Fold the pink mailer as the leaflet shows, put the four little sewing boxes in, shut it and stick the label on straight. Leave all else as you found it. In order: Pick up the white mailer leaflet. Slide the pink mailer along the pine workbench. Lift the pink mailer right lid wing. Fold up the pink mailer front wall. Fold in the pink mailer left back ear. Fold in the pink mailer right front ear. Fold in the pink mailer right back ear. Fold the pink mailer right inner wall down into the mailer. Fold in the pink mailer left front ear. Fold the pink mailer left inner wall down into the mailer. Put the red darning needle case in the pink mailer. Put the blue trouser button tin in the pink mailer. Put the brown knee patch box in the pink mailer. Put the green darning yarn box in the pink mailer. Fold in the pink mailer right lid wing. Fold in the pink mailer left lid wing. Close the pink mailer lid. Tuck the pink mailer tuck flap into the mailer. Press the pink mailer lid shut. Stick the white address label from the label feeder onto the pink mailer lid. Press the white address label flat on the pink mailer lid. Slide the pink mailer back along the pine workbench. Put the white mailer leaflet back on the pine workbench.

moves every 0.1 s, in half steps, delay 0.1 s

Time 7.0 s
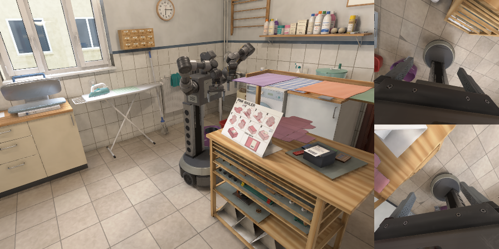C523 R551636683500600500401500488110e490558668 L597634768500600500431500427110e642550813

B435499517
B441499516
B449499513
B459499510
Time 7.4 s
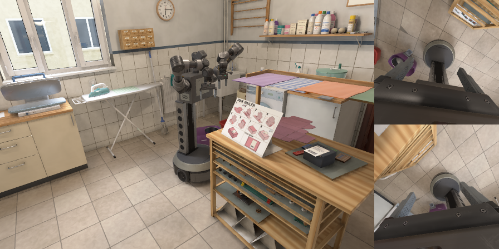C523 R538636702501600500401501484110e478558683 L580634788500600500435500424110e623550835

B470500507
B483500504
hold
hold
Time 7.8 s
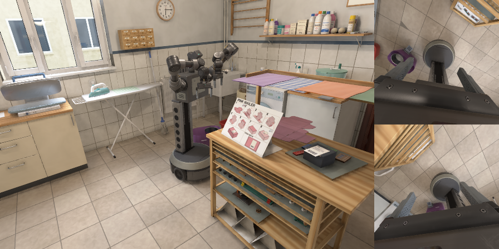C523 R533636707501600500402501482110e473558688 L573634795500600500436500423110e616550842

hold
hold
hold
hold
